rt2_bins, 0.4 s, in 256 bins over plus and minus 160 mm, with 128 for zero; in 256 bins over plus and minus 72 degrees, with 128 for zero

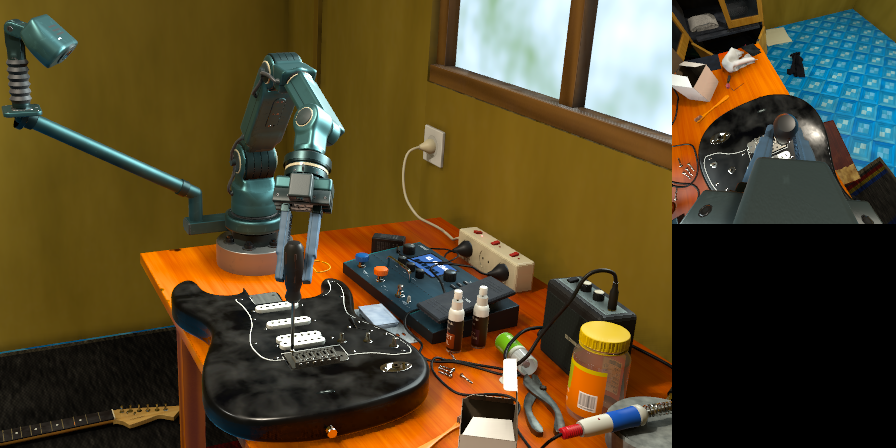R 456 -94 892, 55 -33 -77, -51 -86 0, 26. Camera 1474 -485 1359, -86 38 -34, 40 92 3

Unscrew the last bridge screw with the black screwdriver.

0 127 127 128 128 127 155 255
